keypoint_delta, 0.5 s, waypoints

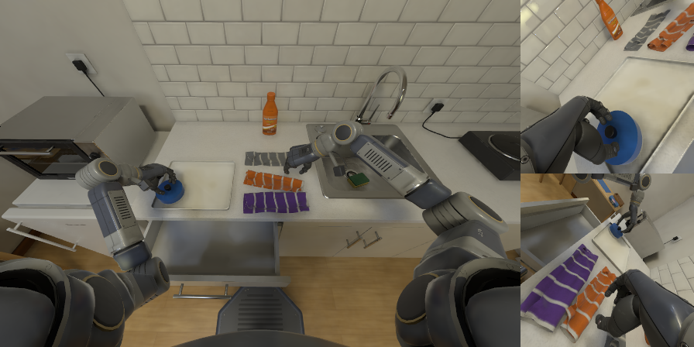R 131 515 415, 0 98 20, -100 0 1, 22, tips 15 21 124, 16 73 126, 7 44 74, -10 40 66, -22 39 59. L -362 559 379, 0 100 0, -35 0 -94, 40, tips 15 -20 124, 24 -74 126, 6 -74 125, -10 -40 66, -22 -39 60. Base. Head 0 52. Camera 1539, 0 78 62, 100 0 0

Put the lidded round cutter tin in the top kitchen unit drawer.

R500500500496500500505500500t500500500i500500500m500500500r500500499l500500500 L500507500502500506498500494t500495500i500506500m500505500r500500500l500500500 B500500500
